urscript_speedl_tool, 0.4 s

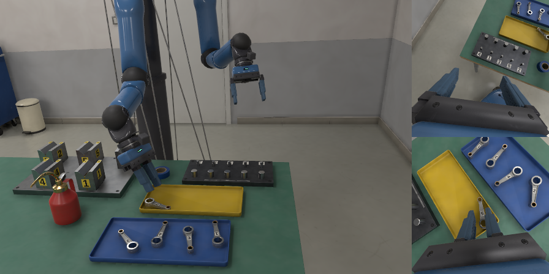R -187 518 868, 42 87 -28, -55 0 -83, 24. L 139 382 1219, 8 83 -55, -100 5 -7, 94. Base. Camera 597, -2 40 92, 100 6 0

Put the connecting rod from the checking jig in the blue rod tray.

speedl(in_tool([-0.039, 0.001, 0.092, 0.02, -0.01, 0.01]), a=5) # right
rq_move(190) # right
speedl(in_tool([0.000, 0.000, 0.000, 0.00, 0.00, 0.00]), a=5) # left
rq_move(0) # left
set_base([0.000, 0.000, 0.000])
